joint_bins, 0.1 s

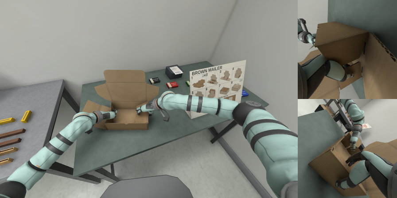R joints 63 44 -72 96 85 -37 -15, 492 -22 60, 22 12 -97, 15 98 16, 55, tips 12 5 104, 18 73 105, 4 73 105. L joints 22 40 -28 101 62 -41 -70, 541 176 42, 82 4 -58, 0 100 8, 0, tips 13 -32 104, 18 -41 105, 3 -41 104. Torso joints 266. Base. Head -5 42. Camera 128 -7 592, 67 -7 -74, -9 -100 1

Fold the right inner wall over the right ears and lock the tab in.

129 123 125 128 111 119 145 174 128 128 128 128 128 128 128 128 128 128 128 128 128 128 128 128 1 128 128 128 128 128 128 127 127 129 128 128 128 128 128 128
